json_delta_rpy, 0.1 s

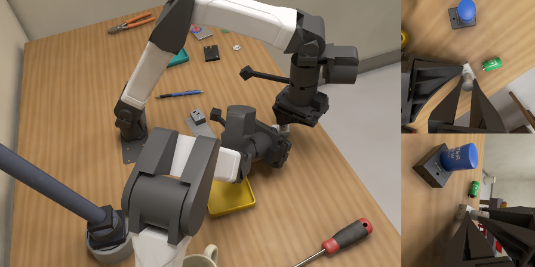R 395 182 25, 77 44 -47, 37 30 88, 0. L 421 187 49, -2 2 -100, 77 64 0, 20. Camera 206 -415 714, 2 68 -73, 97 -18 -14

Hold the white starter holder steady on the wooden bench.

{"right": {"rotation": {"roll": 0.1, "pitch": -0.1, "yaw": 0.0}}, "left": {"grip": 0.47}}
